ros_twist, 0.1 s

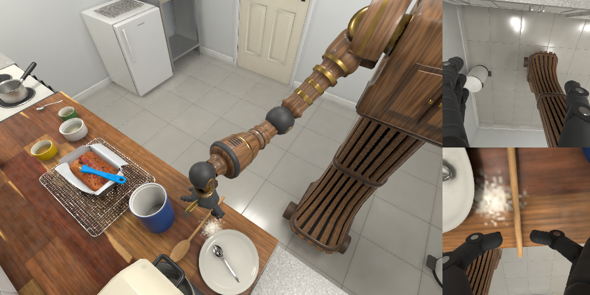R 642 -421 63, 0 0 -100, 0 -100 0, 32, tips 0 -26 129, 23 102 130, 0 24 131, -23 101 130. L 436 370 398, 0 0 -100, 0 -100 0, 126, tips 0 76 145, 23 -74 147, 0 -74 147, -23 -74 147. Camera 875 -170 835, -50 -39 -78, -60 80 -2

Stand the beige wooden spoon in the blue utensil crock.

right_twist: {linear: {x: 0.003, y: 0.001, z: 0.003}, angular: {x: 0.00, y: 0.00, z: 0.00}}
right_gripper: {position: 0.032}
right_thumb: {thumb_x: 0.000, thumb_y: 0.000, thumb_z: 0.000}
right_index: {index_x: 0.000, index_y: 0.000, index_z: 0.000}
right_middle: {middle_x: 0.000, middle_y: 0.000, middle_z: 0.000}
right_ring: {ring_x: 0.000, ring_y: 0.000, ring_z: 0.000}
left_twist: {linear: {x: 0.000, y: 0.000, z: 0.000}, angular: {x: 0.00, y: 0.00, z: 0.00}}
left_gripper: {position: 0.126}
left_thumb: {thumb_x: 0.000, thumb_y: 0.000, thumb_z: 0.000}
left_index: {index_x: 0.000, index_y: 0.000, index_z: 0.000}
left_middle: {middle_x: 0.000, middle_y: 0.000, middle_z: 0.000}
left_ring: {ring_x: 0.000, ring_y: 0.000, ring_z: 0.000}
